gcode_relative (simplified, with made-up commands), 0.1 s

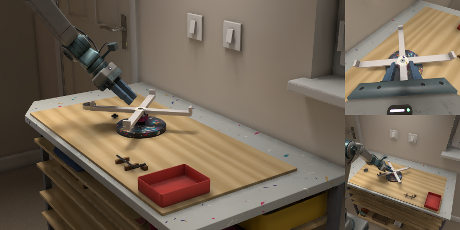R 648 -65 110, 53 -50 -69, -70 -72 -2, 37. Camera -107 -1462 599, 52 79 -33, 84 -55 -1

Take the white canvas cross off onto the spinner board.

G91 G1 X-0.3 Y-0.7 Z-4.0
